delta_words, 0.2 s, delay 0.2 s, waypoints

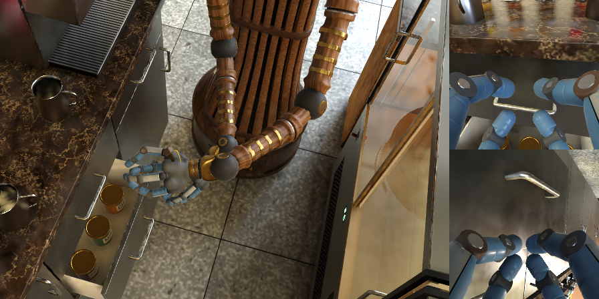R -98 1673 734, -72 39 -58, 29 -59 -76, 14, tips 0 -17 179, 17 0 178, 0 17 179, -17 0 178. L -194 1345 666, -97 24 2, -15 -64 75, 38, tips 0 29 179, 29 0 178, 0 -29 178, -29 0 179. Camera 2325, 5 87 49, 100 -6 0

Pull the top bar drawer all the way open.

R left 1 down 54 away 1 tipaway 0 close 1t500500500i500500500m500500500r500500500 L down 54 tipright 1 open 1t500500500i500500501m500500501r500500500
